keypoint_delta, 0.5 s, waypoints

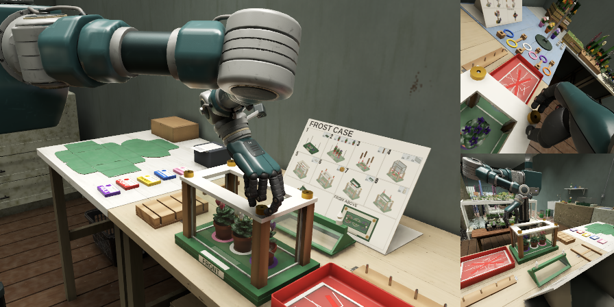R 68 349 755, 0 100 0, 71 0 -71, 31, tips 15 24 124, 24 70 125, 6 70 125, -10 40 66, -21 39 59. Base. Camera 565, 0 30 95, 100 -1 0

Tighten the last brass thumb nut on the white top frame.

R500501499487499447512499553t500500500i500499500m500500500r500500500l500500500 B500500500
